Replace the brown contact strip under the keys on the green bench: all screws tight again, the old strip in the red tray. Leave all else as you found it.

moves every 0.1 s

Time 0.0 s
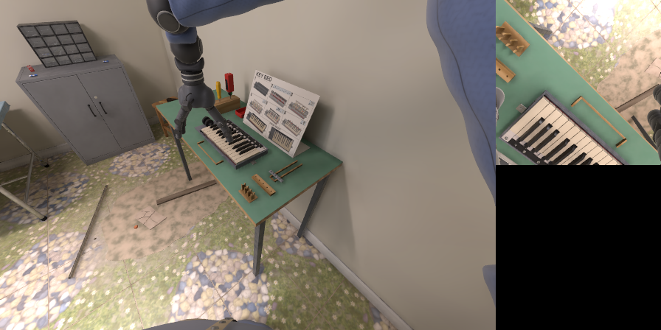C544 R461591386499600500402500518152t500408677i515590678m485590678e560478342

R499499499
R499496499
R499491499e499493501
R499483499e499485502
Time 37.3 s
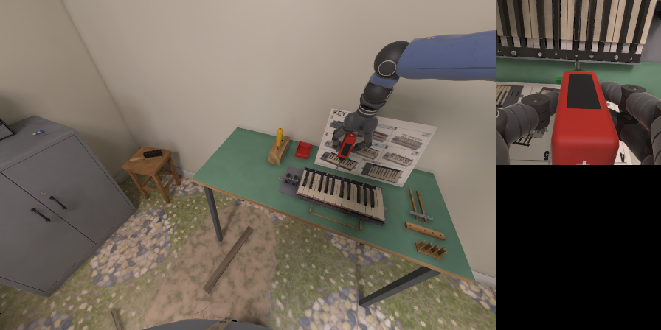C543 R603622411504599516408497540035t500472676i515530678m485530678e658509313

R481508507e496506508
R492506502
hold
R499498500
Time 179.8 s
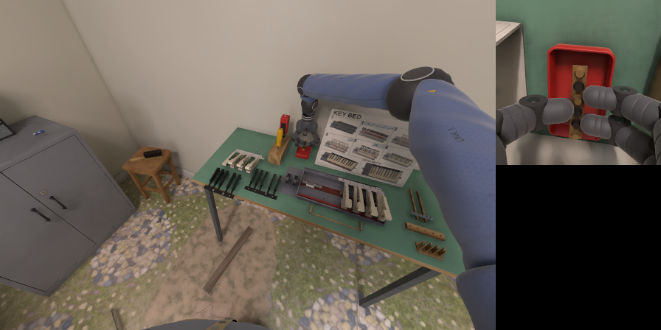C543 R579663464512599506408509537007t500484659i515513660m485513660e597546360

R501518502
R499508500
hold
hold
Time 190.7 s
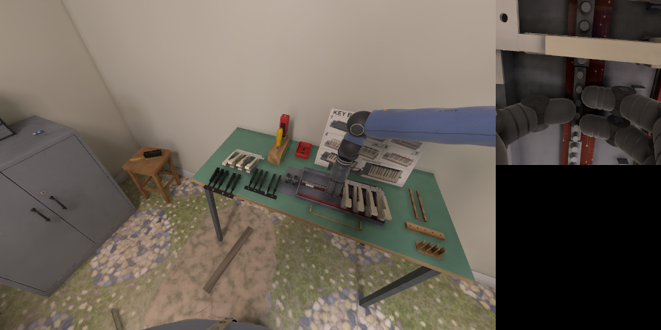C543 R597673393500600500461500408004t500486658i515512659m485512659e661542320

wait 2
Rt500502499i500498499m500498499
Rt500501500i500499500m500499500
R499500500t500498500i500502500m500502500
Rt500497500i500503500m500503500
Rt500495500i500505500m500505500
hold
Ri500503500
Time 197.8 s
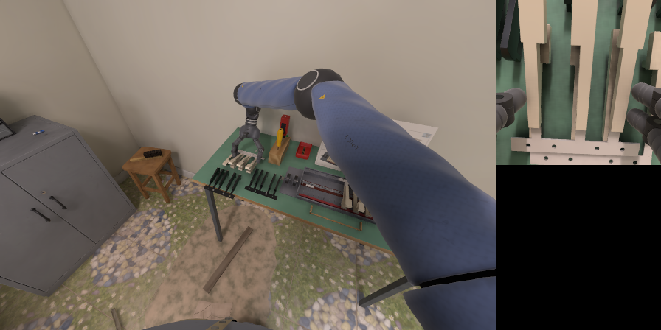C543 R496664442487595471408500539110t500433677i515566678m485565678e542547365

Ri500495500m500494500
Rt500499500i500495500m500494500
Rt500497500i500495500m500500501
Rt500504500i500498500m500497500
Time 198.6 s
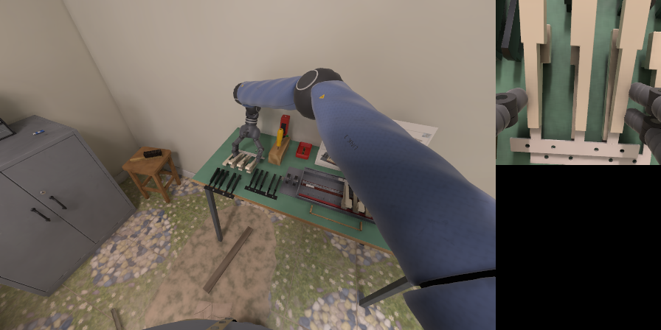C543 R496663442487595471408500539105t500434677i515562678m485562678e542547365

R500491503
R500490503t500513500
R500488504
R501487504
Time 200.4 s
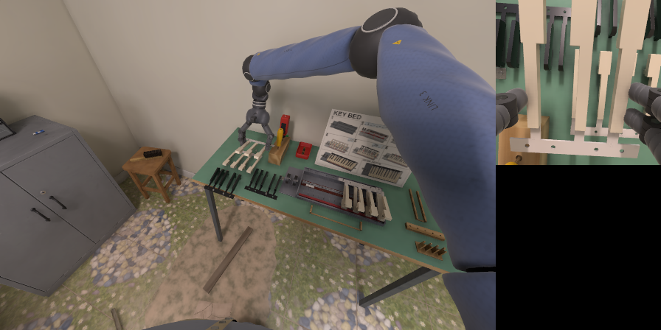C543 R509636434491597479408500539105t500434677i515562678m485561678e570519361

R544494476502500499500e564483485
R545495476502500498500e561485482
R545497476503500498500e559487480
R545499476502500499500e556490479
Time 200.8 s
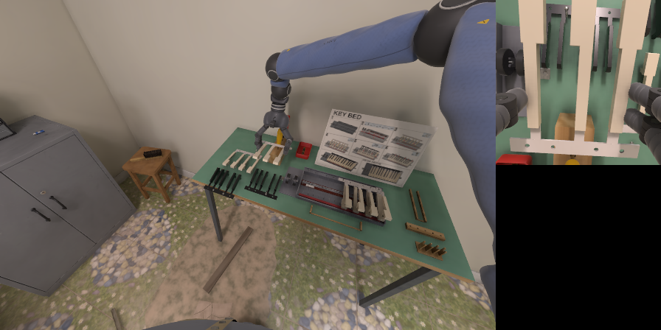C543 R529634423494599484408501539105t500434677i515562678m485561678e596512354

R545501477502500499500e553492478
R545503477502500498500e551495477
R545506478503500498500e548496476
R546508479503500498500e547497474
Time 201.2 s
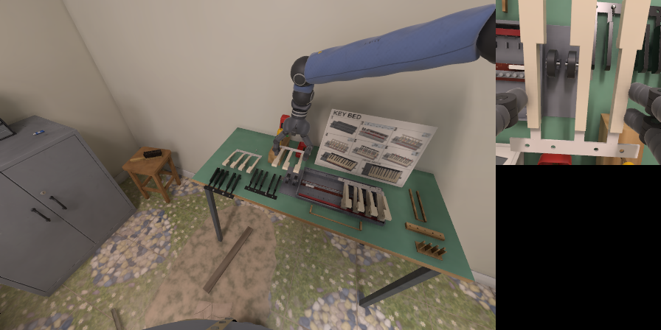C543 R550636414496599489408500539105t500434677i515561678m485561678e616509345

R545510479503500498500e545499474
R544512479503500498500e543502474
R544514480503500498500e541504474
R543518481502500498500
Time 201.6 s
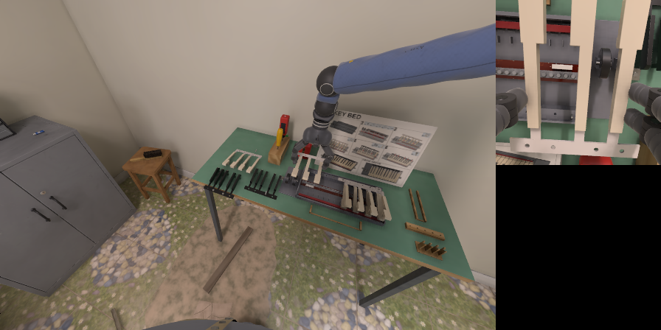C543 R571642405498600494408501539105t500434677i515561678m485561678e634509335

R536524484503500498500e538519478
R530531487503501498500
R518532492
R505526498501500499500
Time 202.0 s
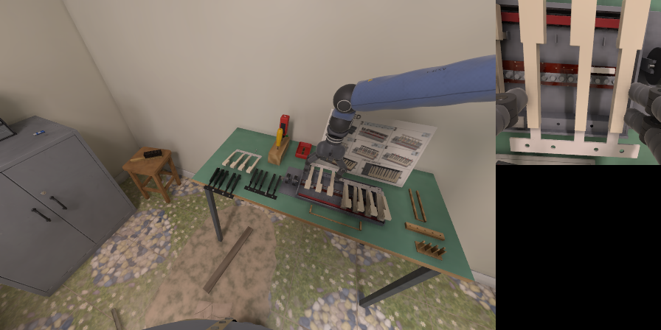C543 R584654400500600498408501540105t500434677i515561678m485561678e645518329

R499516500
hold
hold
hold
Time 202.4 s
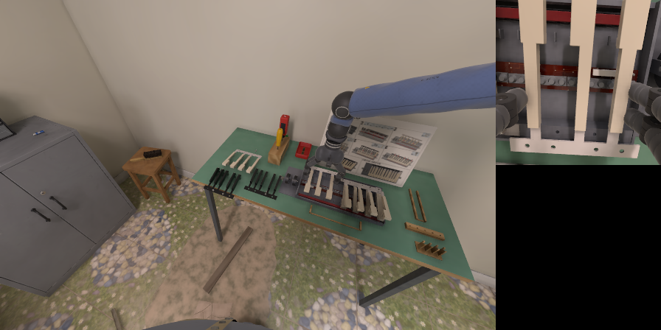C543 R584658400501600498408502540105t500434677i515561678m485561678e645520330

R499506499
R498512499
R498512500
R499509500e505504497
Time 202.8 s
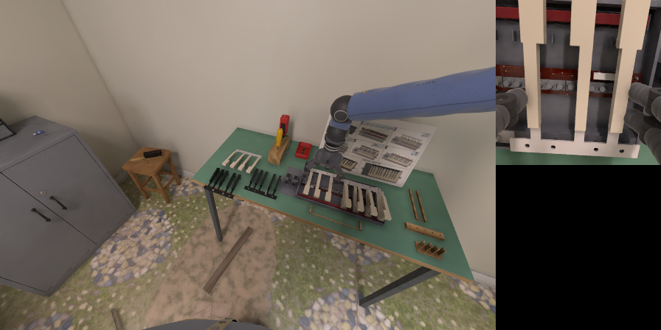C543 R584662400501600498408502540105t500434677i515561678m485561678e645523331

R499508500e505504497
R498507500e505505497
R499504500e506504496
R499501499e507502495
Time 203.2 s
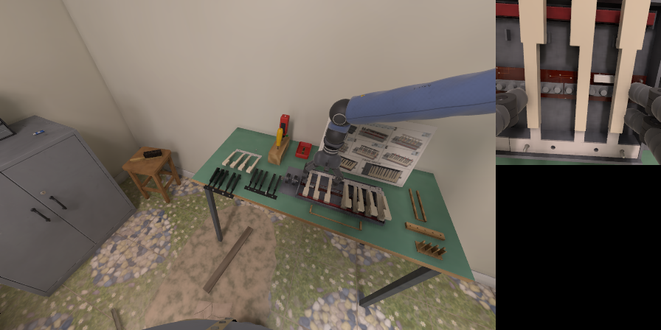C543 R584665400501600498408501540105t500434677i515561678m485561678e644524332

R499500499e507502495
Re506501495
hold
R499500500500500500500
Rt500510500i500493500m500491500
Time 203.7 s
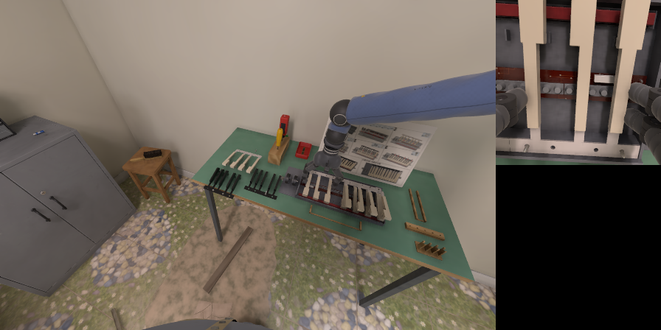C543 R584666400501600499408501540106t500433676i515562678m485562678e645525332

Rt500503500i500498500m500497500
Rt500499500i500501500m500501500
Rt500498500i500502500m500502500
Rt500497500i500503500m500503500
Ri500503500m500503500
Rm500503500
Rt500501500
R499499500i500501500
hold
R499498500t500501500
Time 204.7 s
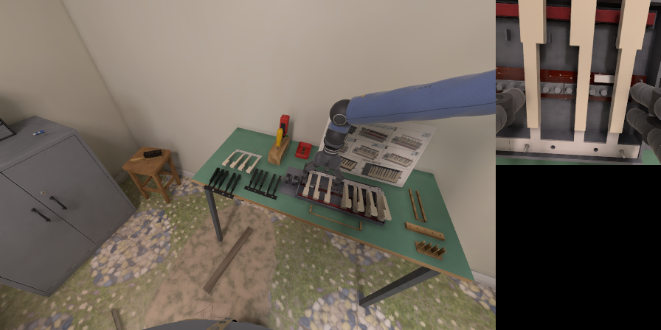C543 R584665400501600498408501540112t500431676i515566678m485566678e644525332

R499493500t500501500
R499488500
R499487500
R499488500
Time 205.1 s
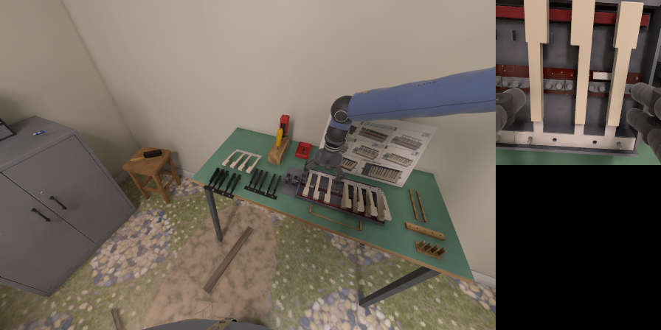C543 R584661400501600499408501540112t500432676i515566678m485566678e645523331

R499492500e505494494
hold
hold
hold
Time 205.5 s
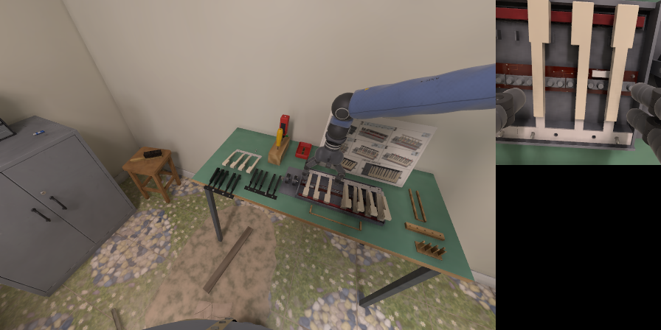C543 R584659400501600499408501540112t500432676i515566678m485566678e645521330

R495489503t500509500i500492500m500491500
R488479506t500512500i500489500m500488500
R478478512499500500500t500511500i500489500m500488500
R469481518498500501500t500507500i500488500m500488500e480492513
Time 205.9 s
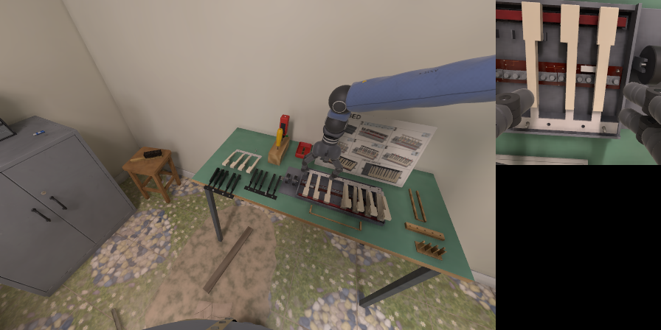C543 R579653403500600498408501540091t500442676i515556678m485556678e641518332

R463485521t500504500i500488500m500488500e475494517
R462490522499500501500t500504500i500488500m500488500e474498518
R462495521498500501500t500506500i500488500m500488500
R461496522t500511500i500488500m500488500
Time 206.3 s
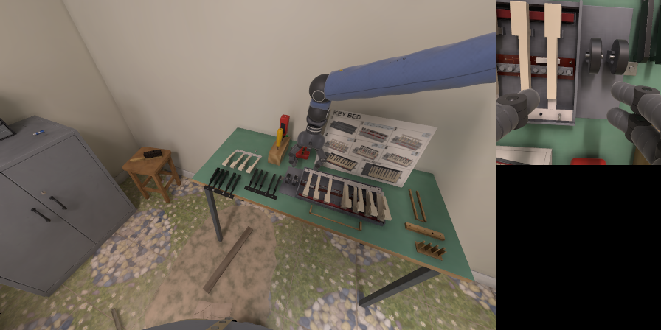C543 R563648412499600495408501540072t500448676i515542678m485541678e627516342

R460498522499500501500t500512500i500488500m500488500
R460500521499500501500t500512500i500495500m500495500e470504517
R460501521499500501500t500512500i500494500m500495500
R461500521499500501500t500501500i500498500m500499500
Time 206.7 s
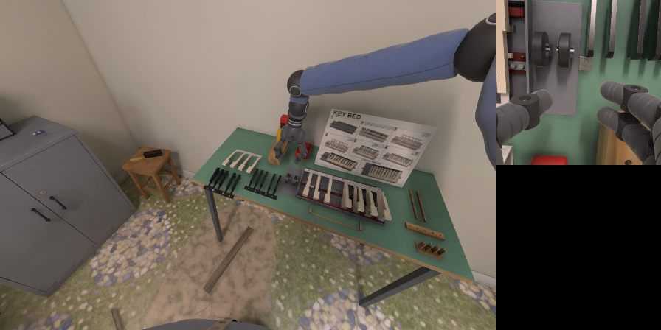C543 R545647421497600493408500540047t500463677i515532678m485532678e610518351

R461502521t500503499i500494499m500494499
R461502522499500501500t500502500i500499500m500499500
R461502522t500506499i500497499m500497499e463508514
R460502522499500500500t500502500i500501500m500501500e461506512
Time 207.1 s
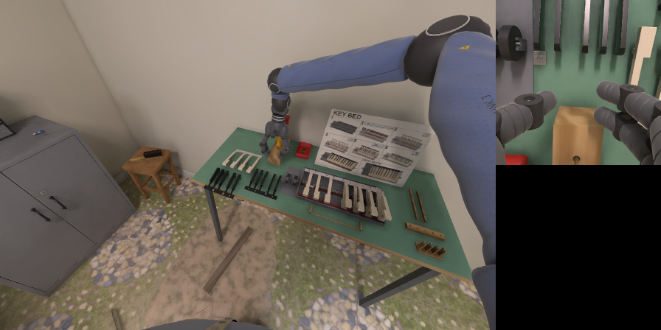C543 R528648431496599490408500540040t500466676i515528678m485528678e592523358

R460503521499500501500t500501500i500499500m500499500e461509511
R460503521t500505499i500496499m500496499
R461503521500500501500t500501500i500499500m500500501
R461504521499500501500t500505499i500497499m500497499
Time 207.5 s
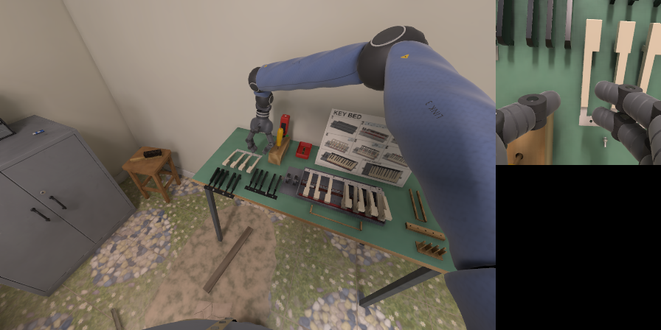C543 R510649440494599488408500540034t500470676i515526677m485526677e571528363

R461507521t500499501i500503501m500503501
R463510521500499500500
R472514515500499500500
R482516509500500500500
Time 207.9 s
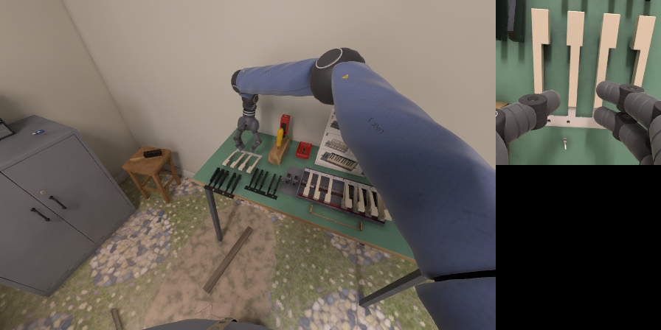C543 R495654448494599486408500539037t500469676i515528678m485529678e548538364

R492510505
hold
R499500500
hold
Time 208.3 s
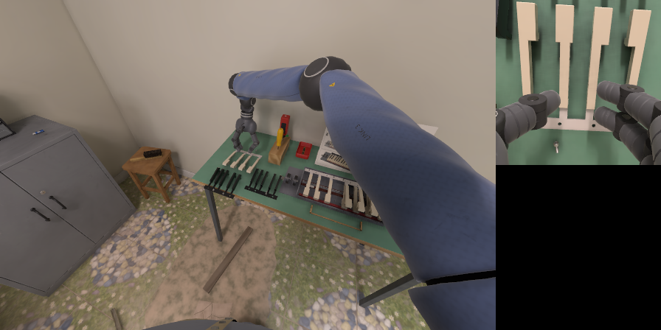C543 R493656449493599486408499540037t500469676i515529678m485529678e544541364

hold
hold
R498508499
R498516498500500499500
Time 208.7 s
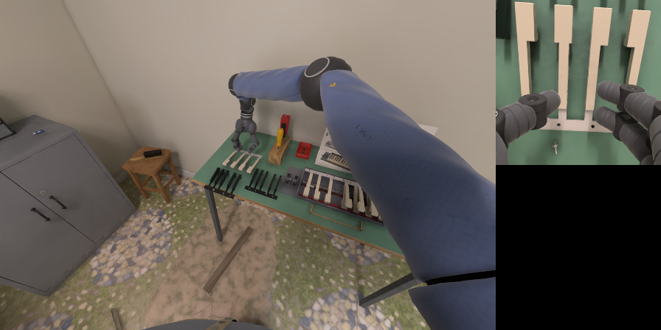C543 R493657449493599486408499540037t500469676i515529678m485529678e544542365

R497519498e502507501
R497518498
R498514498
R499511499
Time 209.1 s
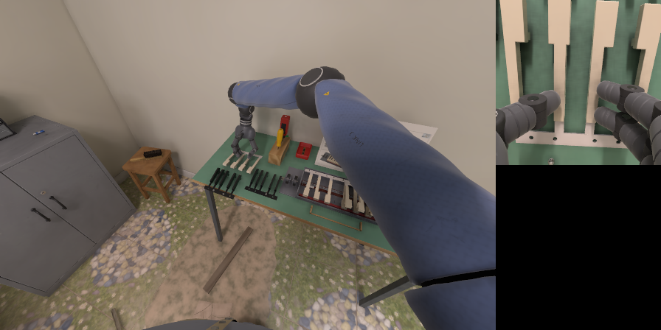C543 R492666448494599486408500540037t500469676i515529678m485529678e543547365

R500505500
hold
hold
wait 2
Rt500504500i500496500m500496500
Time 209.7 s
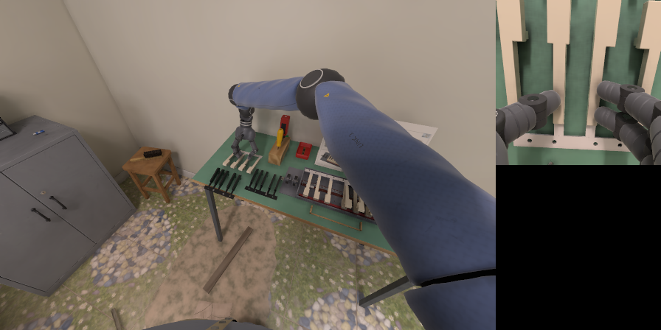C543 R493667448494599486408500540037t500469676i515529678m485529678e543547365

Rt500505500i500495500m500495500
Ri500495500m500495500
Rt500505500i500494500m500495500
Rt500499500i500494500m500495500
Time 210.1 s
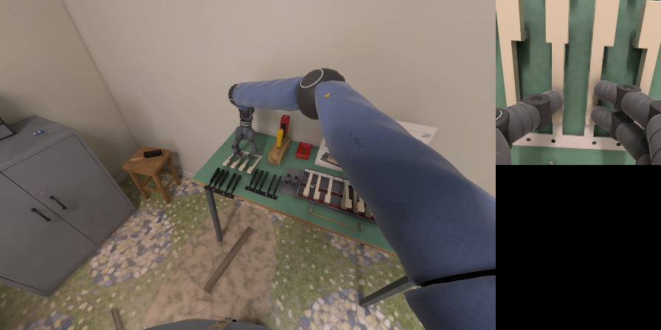C543 R493667448494599486408500540030t500472677i515525679m485525679e543547365

Ri500494500m500499500
Rt500502499i500498499m500498499
Rt500509498i500495498m500495498
Rt500515496i500491497m500491497
Rt500519494i500487496m500487496
hold
R499498500
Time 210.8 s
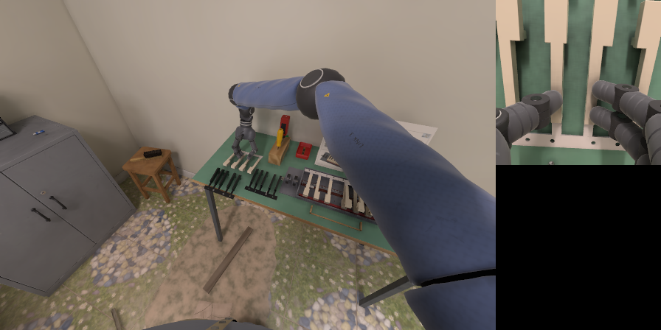C543 R493667448494599486408500540030t500472677i515524678m485524678e543547365

R499494501
R499490502
R499489502
R500487502
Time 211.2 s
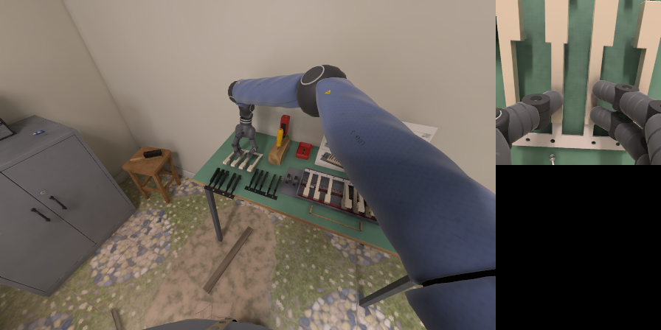C543 R493663448494599486408500540030t500472677i515524679m485524679e543545365

R500486502
R500490501
hold
hold
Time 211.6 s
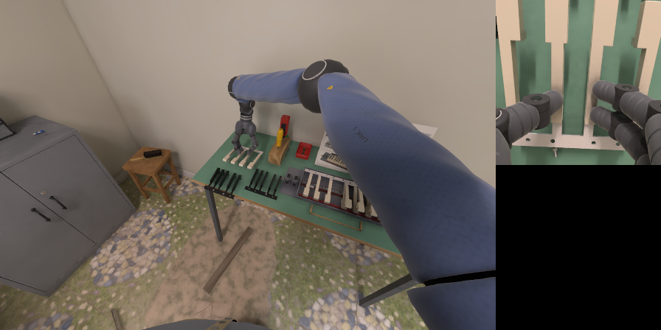C543 R493659449494599486408500540030t500472677i515524679m485524679e543542365

hold
hold
R499487498
R500474495
R503463487
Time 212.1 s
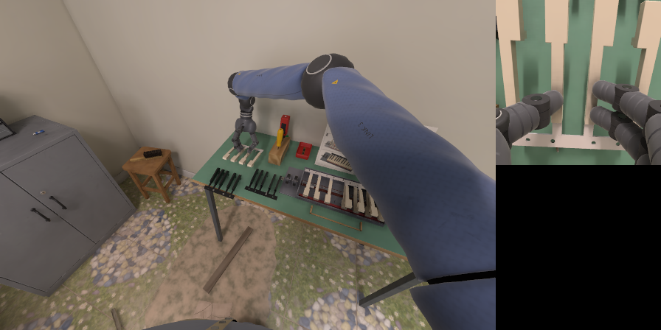C543 R493654448494599486408500540030t500472677i515524679m485524679e546538364

R507458479501500499500e542458495
R518461474502500499500e555456492
R529471471e563464489
R538482472501500500500
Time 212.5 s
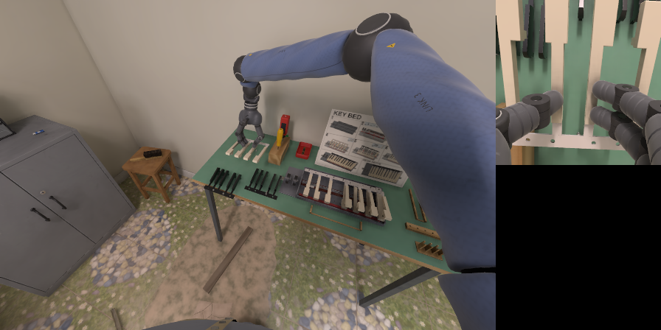C543 R502637438495599490408500540030t500472677i515524679m485524679e567520362

R543491474501500499500
R546496475
R545498476500500499500e557489483
R546500476e555490481
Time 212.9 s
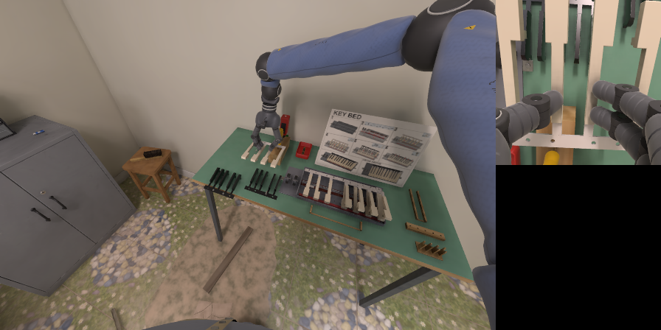C543 R521635427497600492408500540030t500472677i515524679m485524679e592514356

R546501476500500499500e554493480
R546503477501500499500e553495478
R546504478501500499500e551495476
R546505478501500499500e548498476
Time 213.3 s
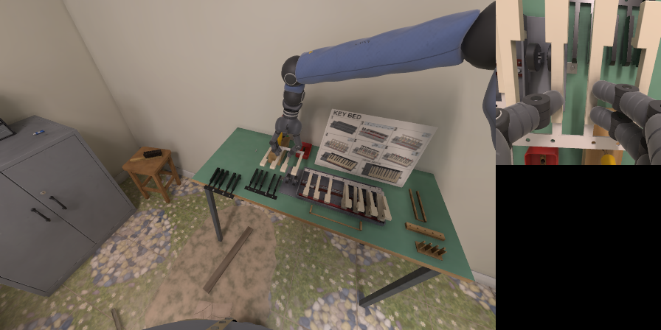C543 R543636417498600495408500540030t500472677i515524679m485524679e613512347

R546506478e548499474
R546507478501500499500e546500473
R546508479e544501472
R545509480501500499500e542503472
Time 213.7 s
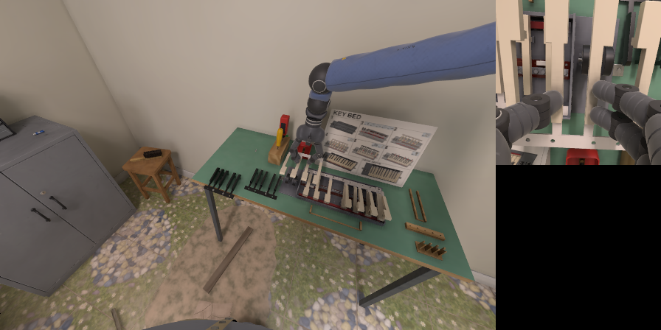C543 R564639408499600497408500540030t500472677i515524679m485524679e632511337

R544512481501500499500e540505472
R539520483501500499500e535511476
R532528486501500499500e529515481
R518529493
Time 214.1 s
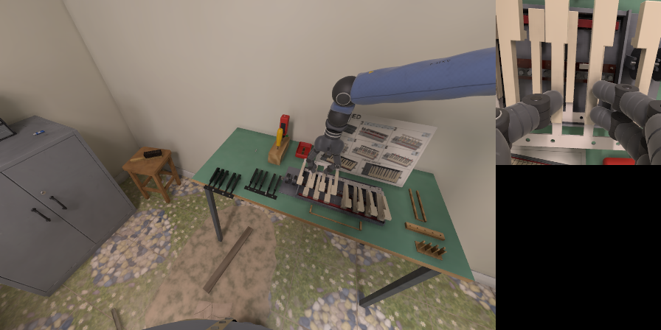C543 R582648401499600499408500540030t500472677i515524679m485524679e645515328

R506525498
R499515500
hold
hold
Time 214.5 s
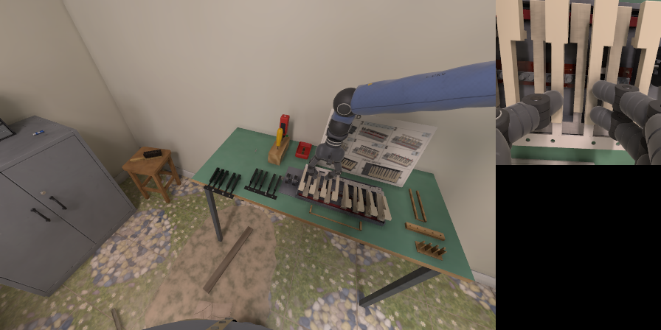C543 R584655401500600499408500540030t500472677i515524679m485524679e646520329

hold
hold
R499505500
R499510499501500500500
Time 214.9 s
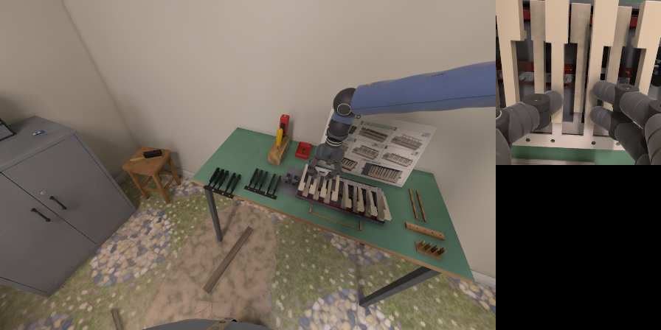C543 R584656401500600499408500540030t500472677i515524679m485524679e646520329

R499510499
R499508500
R499506500
R499506500
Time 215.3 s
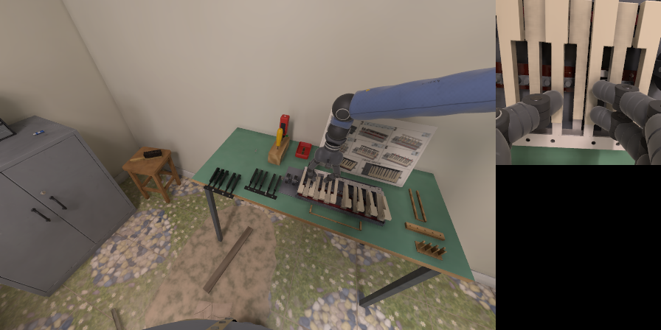C543 R584660400500600500408500540030t500472677i515524679m485524679e646523330

R499506500
R499506499
hold
R499501500
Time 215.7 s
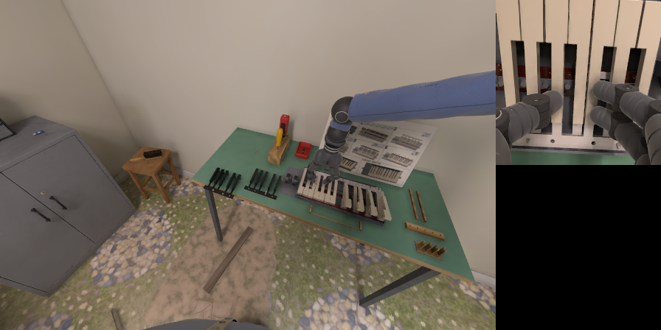C543 R584663400500600500408500540030t500472677i515524679m485524679e646524330

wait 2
Rt500516495i500488496m500488496
R499499500t500509497i500495498m500495498
R499497500t500500499i500502499m500502499
R499494500t500497499i500505499m500505499e503495496
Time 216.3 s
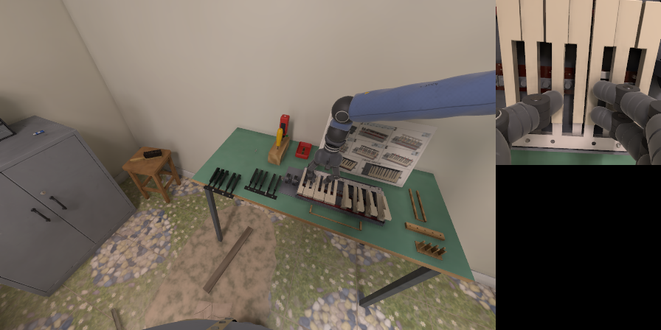C543 R584662401500600500408500540031t500472677i515525678m485525678e646524330

R499486499i500505500m500505500e503489494
R500478498t500497500i500504500
R509471495499500500500
R520469490497500501500
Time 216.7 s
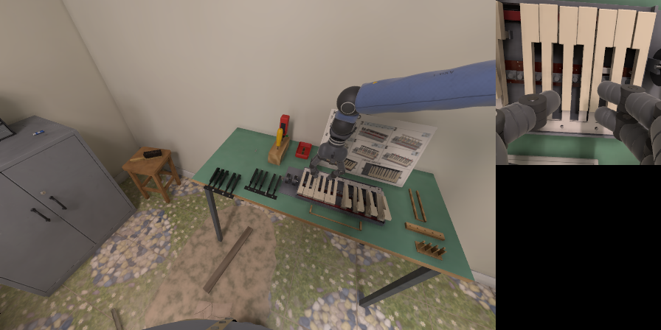C543 R587652399500600499408500540038t500469676i515530678m485529678e648518327

R530474485496501502500
R537483481496500502500e527493469
R540489481495500502500e526494469
R541492480495500501500e524498471
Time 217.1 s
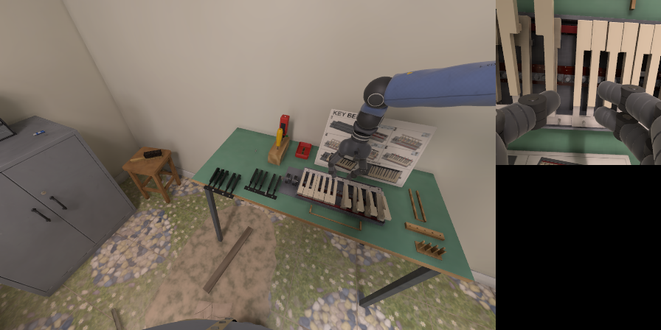C543 R604644391496600493409499540038t500469676i515530678m485529678e658514315

R541494480495500501500e523500471
R541496480495500502500e522502472
R541500480495500502500e520504474
R537505481495500501500
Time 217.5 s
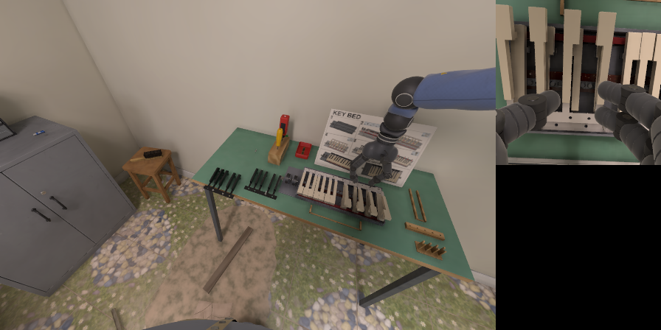C543 R622644382493599487408499540038t500469676i515530678m485529678e667514304

R526511487
R514514494498501500500
R505511498
R500504499
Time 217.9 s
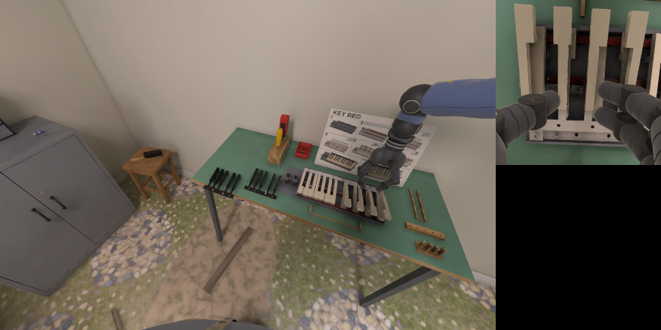C543 R628648379492598484409499541038t500469676i515530678m485529678e670517301

hold
hold
R499507500
R499515499e505514499
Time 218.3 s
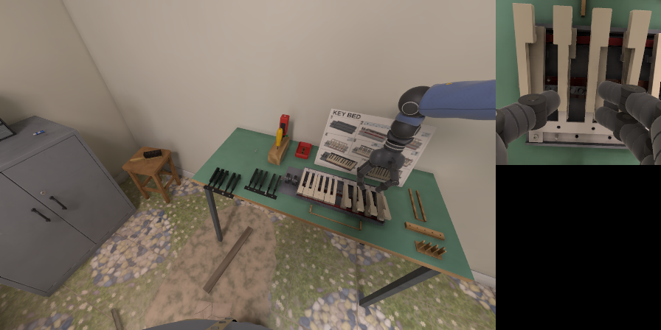C543 R628650379493598484409500541038t500469676i515530678m485529678e670518301

R498518498500499500500e508523498
R498517498e508522497
R499514498
R499509499
